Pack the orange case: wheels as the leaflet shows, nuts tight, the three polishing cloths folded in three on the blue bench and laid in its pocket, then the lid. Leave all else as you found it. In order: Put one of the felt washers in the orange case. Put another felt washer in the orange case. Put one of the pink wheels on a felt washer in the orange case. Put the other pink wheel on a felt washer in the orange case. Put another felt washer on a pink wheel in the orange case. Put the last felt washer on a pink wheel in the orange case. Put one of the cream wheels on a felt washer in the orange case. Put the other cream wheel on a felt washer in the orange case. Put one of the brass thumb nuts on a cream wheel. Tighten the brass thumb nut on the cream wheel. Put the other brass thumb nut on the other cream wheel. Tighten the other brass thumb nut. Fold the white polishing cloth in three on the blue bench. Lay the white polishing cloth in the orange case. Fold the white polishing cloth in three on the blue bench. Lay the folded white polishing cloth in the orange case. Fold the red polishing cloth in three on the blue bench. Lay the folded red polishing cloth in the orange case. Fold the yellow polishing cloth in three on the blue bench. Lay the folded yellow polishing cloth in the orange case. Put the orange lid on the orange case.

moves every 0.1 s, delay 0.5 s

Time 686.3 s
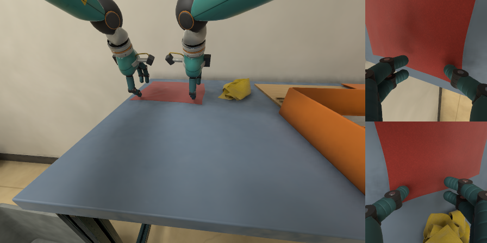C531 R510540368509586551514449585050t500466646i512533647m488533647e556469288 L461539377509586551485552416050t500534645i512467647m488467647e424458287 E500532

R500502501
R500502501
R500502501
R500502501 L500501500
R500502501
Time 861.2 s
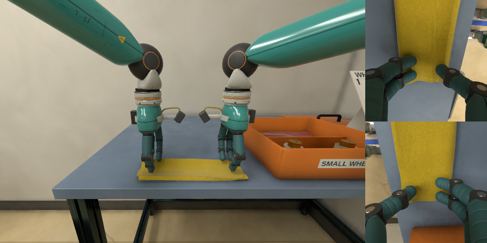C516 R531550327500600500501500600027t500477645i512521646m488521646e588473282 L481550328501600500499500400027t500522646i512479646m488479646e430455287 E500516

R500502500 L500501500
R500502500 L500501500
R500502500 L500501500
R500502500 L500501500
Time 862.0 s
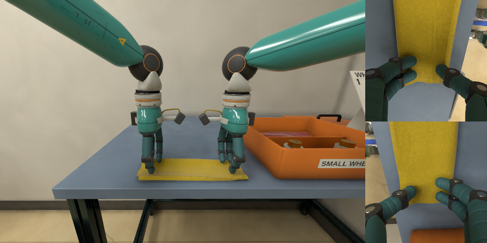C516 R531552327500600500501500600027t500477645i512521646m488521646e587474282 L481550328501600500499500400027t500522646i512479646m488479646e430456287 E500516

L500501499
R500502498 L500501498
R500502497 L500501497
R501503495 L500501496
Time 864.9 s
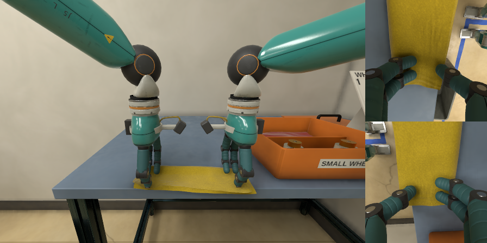C516 R531553317500600500501500600027t500477646i512521646m488521647e592473280 L481552318500600500499500400026t500522645i512479646m488479646e428453286 E500516

R500499501
hold
R500500500 L500500500
Rt500495500i500505501m500505501 Lt500505500i500496500m500495500
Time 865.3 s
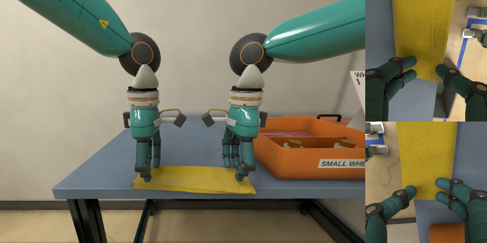C516 R531549317500600503502497600026t500478646i512521646m488521646e593471279 L481548318500600503499503400027t500522645i512479646m488479647e427449285 E500516

R500500499501500500500t500491500i500509501m500509501 L500500499t500513500i500487500m500487500
R500500499502500500500 L500500499501500500500t500515500i500485500m500485500
R500499498503500500500 L500499498503500500500t500511500m500489500
R500499497503500500500 L500499497504500500500
R500499497504500500500 L500498496504500500500i500498500
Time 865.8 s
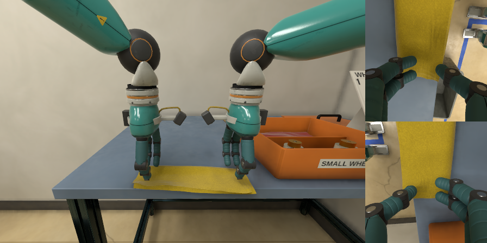C516 R531548317500600503501497600026t500478646i512521646m488521646e594470279 L481547318500600504499504400027t500522646i512479646m488479646e426448285 E500516

R500499496505500500500 L500498497505500500500
R500498496506500500500 L500498496506500500500
R500497495506500500500 L500498495507500500500
R500497494507500500500 L500497494508500500500e505486496
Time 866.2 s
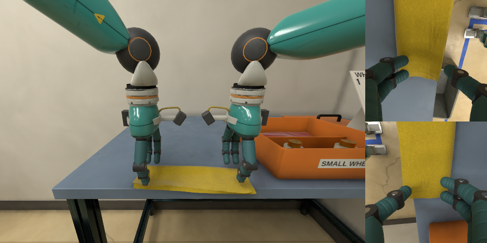C516 R531548317500600507501493600043t500469646i512529647m488529647e595470278 L481547317500600507499507400055t500537646i512465646m488465646e426447284 E500516

R500498494508500500500 L500497494508500500500e506485495
R501498493509500500500 L501497493508500500500
R500496493510499500500 L501496493510500500500
R500498492509499500500 L500498492510499500500
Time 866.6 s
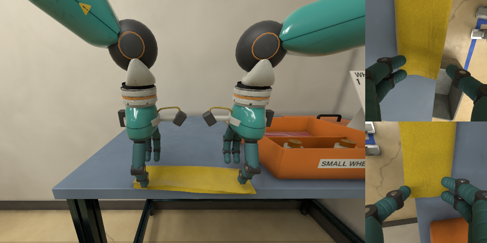C516 R531547315500599514501486599043t500469646i512529647m488530647e597469277 L481546315500599515499515401057t500538646i512464646m488464646e426443283 E500516

R500498493509500500500 L500498493510499500500
R500499495509500500500 L500500495509500500500
R500502495510500500500 L500502496509500500500
R500504495510500500500e500503500 L500503496510500500500
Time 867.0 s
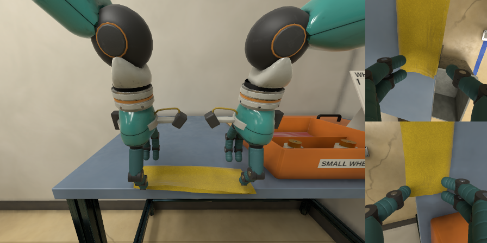C516 R531545313500596527501473596043t500469646i512529647m488530647e600468275 L481544313500596527499527404057t500538646i512464646m488464646e429437281 E500516

R500504495509500500500 L501503496510500500500
R500503496509500500500 L501503496510500500500
R500505496510500500500 L501503496510500500500
R500504496510500500500 L500504496510500500500
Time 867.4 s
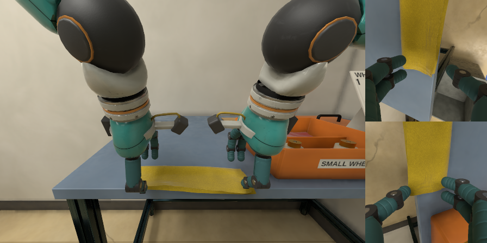C516 R531544310500592539500461592043t500469646i512529647m488530647e601468275 L481544311500592539499539408057t500538646i512464646m488464646e430436281 E500516

R500504495509500500500 L500504496510500500500
R500504495509500500500 L500504495509500500500
R500504496510500500500 L500503496509500500500
R500504495510500500500 L500503496510500500500
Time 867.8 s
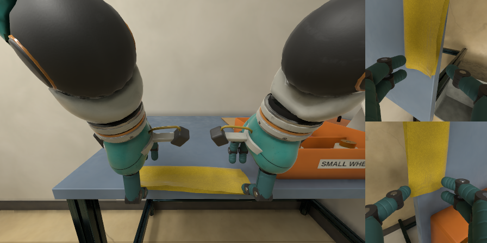C516 R531546308500585553500447585043t500469646i512529647m488530647e601472275 L481545309500584554499554416057t500538646i512464646m488464646e433441283 E500516

R500504495510501500500 L500504496510499500500
R500505495510500500500 L500505496510500500500
R500505496509500500500 L500505496510500500500
R501507497509500500500e493514502 L500507496509500500500
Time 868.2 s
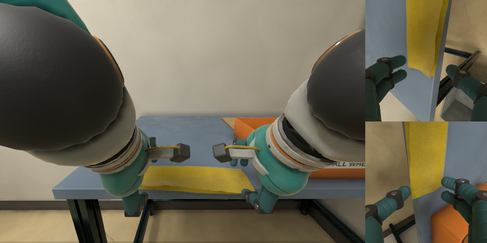C516 R531548306500576565500435576043t500469646i512529647m488530647e600478275 L481547307501575566499566425057t500538646i512464646m488464646e436446285 E500516

R500509498510500500500e492515502 L500509498509500500500e517521504
R500510499509500500500e493517500 L500510499509500500500
R500509499508500499500 L501509499509500500500
R501509500508500499500 L500511500507499500500
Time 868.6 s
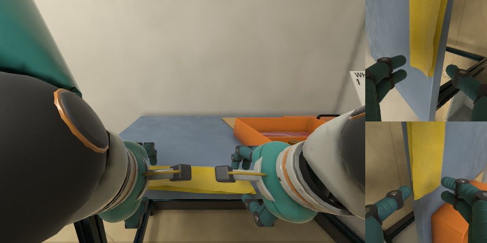C516 R531549305500565576500424565043t500469646i512529647m488530647e599485276 L481548306501564577499577436057t500538646i512464646m488464646e442454288 E500516

R500508501507500500500 L500511502505499500500
R500507504504500500500 L500510505503500500500
R500505508502500500500 L499509508
R500504510 L499508509
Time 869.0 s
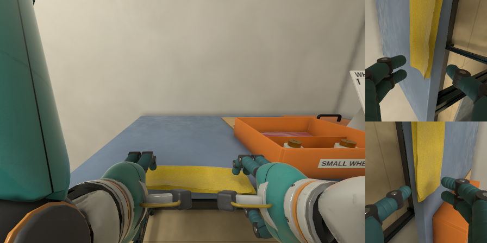C516 R531551304499554584500416554043t500469646i512529647m488530647e596490277 L481550305500553585500585447057t500538646i512464646m488464646e449462288 E500516

R500503509 L500506508
R501503507 L500504507
R500502506 L500503506
hold
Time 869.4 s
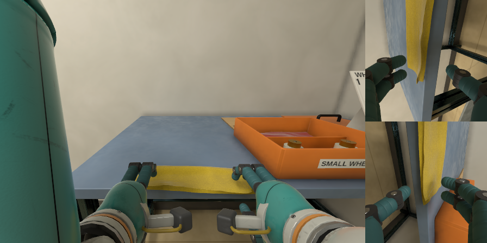C516 R531555305501547588500412547043t500469646i512529647m488530647e594495276 L481555307501547588500588453057t500538646i512464646m488464646e450469289 E500516

R500500501
hold
hold
R500501500 L500500500
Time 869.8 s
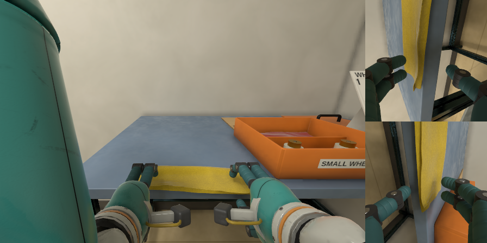C516 R531557309501547588500412547043t500469646i512529647m488530647e595495275 L481558311501547588500588453057t500538646i512464646m488464646e449470289 E500516

R500502500 L500502500
R500504500 L500504500
R500505500 L501504500
R500505500e497501501 L501504500
R500505500 L500505500501500500500
R500505500 L500505500
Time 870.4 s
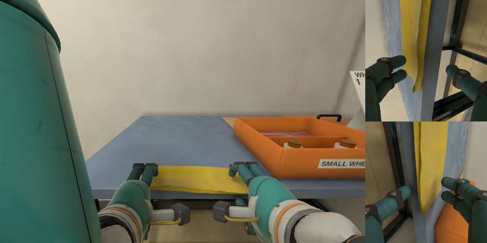C516 R531557310501547588500412547043t500469646i512529647m488530647e595495275 L481559311501547588500588453057t500538646i512464646m488464646e449470289 E500516

R500506499 L500505500
R500504500 L500504500
R500503500
L500501500
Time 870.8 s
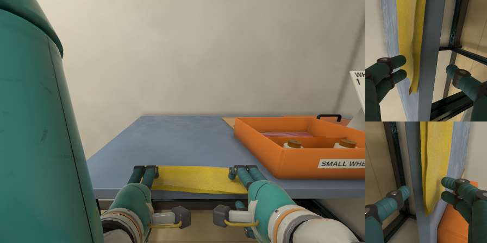C516 R531559309501547588500412547043t500469646i512529647m488530647e594496275 L481560311501547588500588453057t500538646i512464646m488464646e450471289 E500516

hold
Ri500500499m500499499
hold
hold
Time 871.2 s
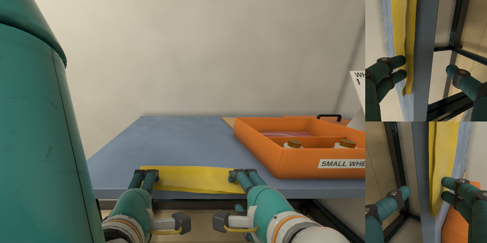C516 R531561309501547588500412547044t500469646i512530647m488530647e594497275 L481562311501547589500589453057t500538646i512464646m488464646e450474289 E500516

hold
R500499500500501501500t500505500i500496500m500496500 L499499499t500496500i500504500m500504500
R500498499m500495500 L499499498499501500500t500495500i500505500m500505500
R500498498t500505500i500495500 L500498499t500495500
R500498499t500505500i500495500m500495500 L500498499t500495500i500505500m500505500
R500498499t500505500i500495500m500495500 L500498498t500495500i500505500m500505500
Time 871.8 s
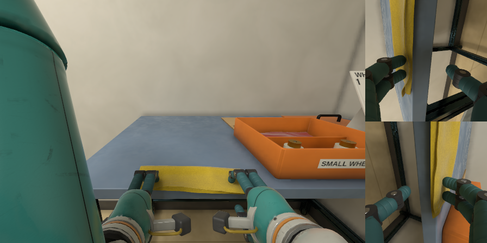C516 R531562309501547588500412547045t500469646i512531646m488531646e594498275 L481563311501547588500589453057t500538646i512464646m488463646e450474289 E500516

R500497499t500505500i500495500m500495500 L500497498t500495500i500505500m500505500
R500497498t500505500i500495500m500495500 L500497499t500495500i500505500m500505500
R500497499t500505500i500495500m500495500 L500498499t500494500i500505500m500505500
R500497499t500505500i500495500m500495500 L500498499t500495500i500505500m500505500
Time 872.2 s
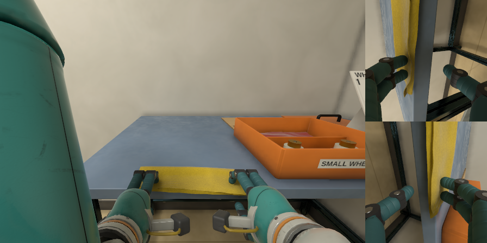C516 R531561309501547588501412547035t500475646i512527646m488528647e594498275 L481562310502547588499588453048t500533646i512467647m488467647e450473289 E500516

R500497499t500505500i500495500m500494500 L500497499t500495500i500505500m500505500
R500497499t500505500i500495500m500494500 L500497498t500495500i500505500m500505500
R500497499t500505500i500495500m500494500 L500497498t500495500i500505500m500505500
R500497499t500505500i500495500m500494500 L500498499t500495500i500505500m500505500
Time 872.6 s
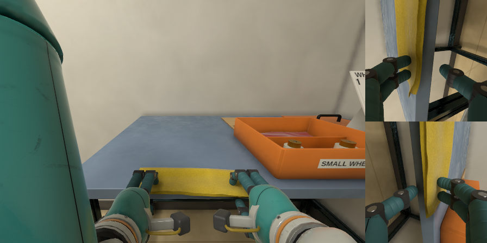C516 R531560308501547588501412547025t500481646i512522647m488523647e594497275 L481561310501547588499588453037t500526646i512472647m488472647e450472289 E500516

R500497499t500505500i500495500m500494500 L500498499t500495500i500505500m500505500
R500498499t500505500i500494500m500494500 L500497498t500495500i500506500m500505500
R500498499t500505500i500494500m500493499 L500497498t500495500i500506500m500506500
Rt500505500i500494500m500493499 L500497499t500495500i500506500m500506500
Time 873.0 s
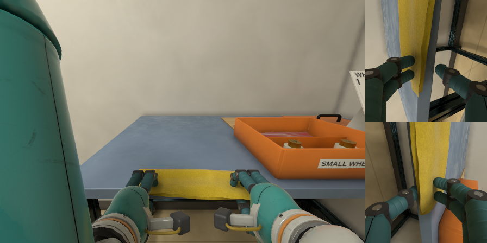C516 R531558308501547588501412547013t500487646i512517647m488517647e595497275 L481559309501547588499588453026t500520646i512477647m488477647e450471289 E500516

Rt500506500i500494500m500493499 L500497499t500495500i500506500m500506500
Rt500506499i500493499m500492499 L500498499t500495500i500506500m500506500
Rt500503499i500491499m500497499 L500498499t500495500i500506500m500506500
Rt500507497i500492497m500493497 Lt500495500i500507500m500506500
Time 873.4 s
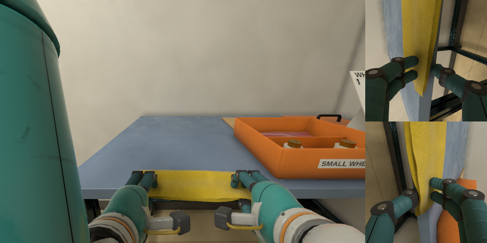C516 R531557307501547588501412547003t500492646i512512647m488513648e595496275 L481558308501547588499588453016t500515646i512482647m488481647e450471289 E500516

Rt500514494i500488495m500488495 Lt500494500i500507499m500507499
Rt500519490i500484492m500484493 L500500499t500494500i500508499m500508499
Rt500520490m500483493 Lt500494499i500504498m500508498
Lt500492496i500509496m500508496
